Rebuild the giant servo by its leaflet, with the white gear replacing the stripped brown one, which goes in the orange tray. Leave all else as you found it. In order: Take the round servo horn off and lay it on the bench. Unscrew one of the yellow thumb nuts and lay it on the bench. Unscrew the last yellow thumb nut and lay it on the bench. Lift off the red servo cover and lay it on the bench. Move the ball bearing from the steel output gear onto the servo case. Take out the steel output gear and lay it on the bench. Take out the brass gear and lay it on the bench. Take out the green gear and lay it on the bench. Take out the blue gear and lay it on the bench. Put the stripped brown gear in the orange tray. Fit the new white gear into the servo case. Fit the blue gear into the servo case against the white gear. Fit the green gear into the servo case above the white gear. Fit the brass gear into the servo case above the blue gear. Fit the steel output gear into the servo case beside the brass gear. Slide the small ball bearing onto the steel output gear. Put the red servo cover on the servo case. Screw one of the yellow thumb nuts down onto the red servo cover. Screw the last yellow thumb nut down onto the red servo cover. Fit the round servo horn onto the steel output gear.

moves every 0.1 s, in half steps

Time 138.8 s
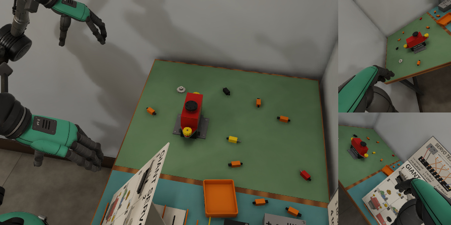C547 R449649357500600500599500511096t515488623i521606624m504606625r487607622l472604602e421650285 L435658471500600500401500488096t515512623i521394624m504394625r487393622l472396602e371677497

hold
B502501495
B507502482
B514504464
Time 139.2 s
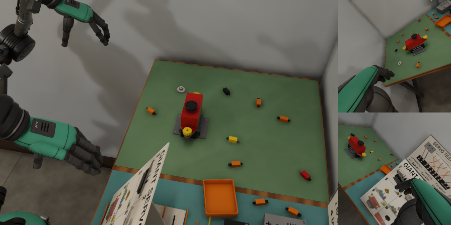C547 R449649354500600500600500508096t515488623i521606624m504606625r487607622l472604602e420650284 L440658468500600500400500492096t515512623i521394624m504394625r487393622l472396602e374677496

R504502499 L504502499 B520506448
B525507437
B527507432
B526506433
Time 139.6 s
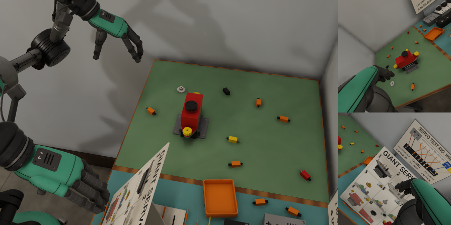C547 R455649336499600500599501490096t515488623i521606624m504606625r487607622l472604602e414650273 L466659450500600500400500509096t515512623i521394624m504394625r487393622l472396602e404678489

B523506440
B518505453
B511504470
B505501487
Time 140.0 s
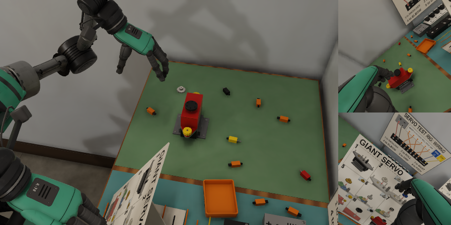C547 R457650323499600500598501478096t515488623i521606624m504606625r487607622l472604602e407650264 L480659435499600501402499521096t515512623i521394624m504394625r487393622l472396602e427677480

hold
hold
hold
hold
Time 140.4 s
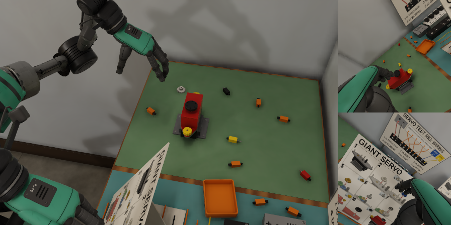C547 R456649322499600500598500478096t515488623i521606624m504606625r487607622l472604602e406650264 L481658434500600500402500521096t515512623i521394624m504394625r487393622l472396602e427677480

E504500
E523499
E554498
E588496
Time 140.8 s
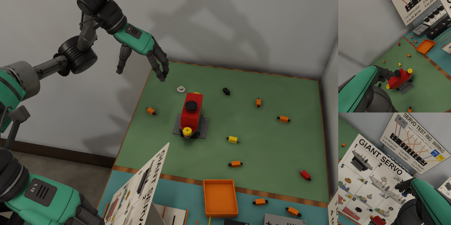C547 R456649323499600500598500478096t515488623i521606624m504606625r487607622l472604602e406650264 L480658435500600500402500521096t515512623i521394624m504394625r487393622l472396602e427677480

E614495
E623494
E614495
E586496
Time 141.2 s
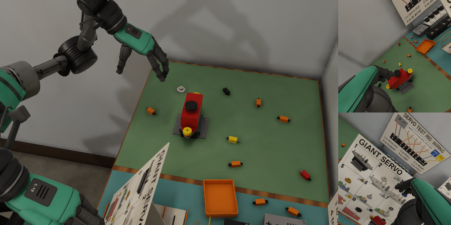C547 R456649323499600500598500478096t515488623i521606624m504606625r487607622l472604602e406650264 L480658435500600500402500521096t515512623i521394624m504394625r487393622l472396602e427678480

E551498
hold
hold
hold
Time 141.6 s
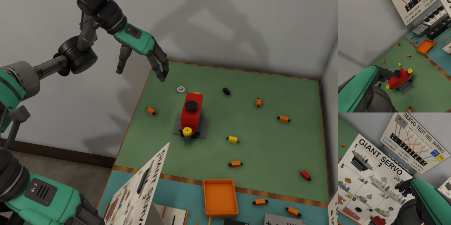C547 R456649323499600500598500478096t515488623i521606624m504606625r487607622l472604602e406650264 L480658435500600500402500521096t515512623i521394624m504394625r487393622l472396602e427678480

hold
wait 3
Li499500500m500513500r500505501
Li496500500m500539491r500528499l501515506
Li495500500m501556468r501560478l505546502
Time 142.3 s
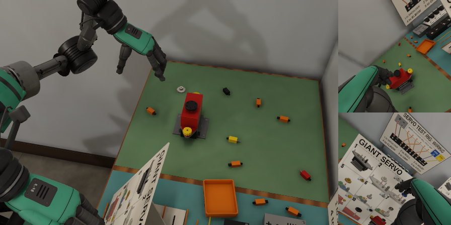C547 R456649323499600500598501478096t515488623i521606624m504606625r487607622l472604602e406650264 L480658435500600500402500521088t515512623i518395624m504424620r487414622l473406607e427678480

Li496500500m502545454r502557452l507562477
Lm502521461r505531448l506545453
Ll503516461
Ll500500480
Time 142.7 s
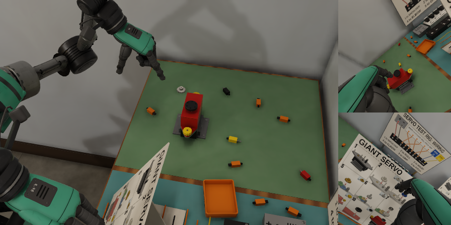C547 R456649323499600500598501478096t515488623i521606624m504606625r487607622l472604602e406650264 L480658435500600500402500521072t515512623i516395624m506456575r490459567l478461564e427677480

Ll501500496
L503500499t500496501i499509501l501500497
L514504499t500490501i499515501e499496502
L524508499t500488501i500515501e498492503
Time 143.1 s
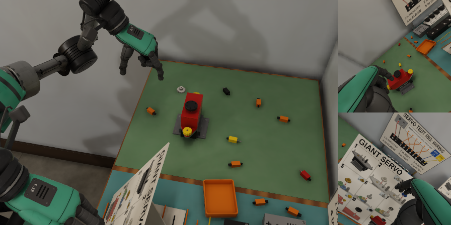C547 R456649323499600500598500478096t515488623i521606624m504606625r487607622l472604602e406650264 L482659435500600500402500521058t515505624i515407625m506457575r490459566l479461560e427677480

L527510498t500487500i500513500e498492503
L527510498t500488500i500513500e498492503
L526508500t500487500i500505500e498492503
L526510500t500489500i500505500e499494502
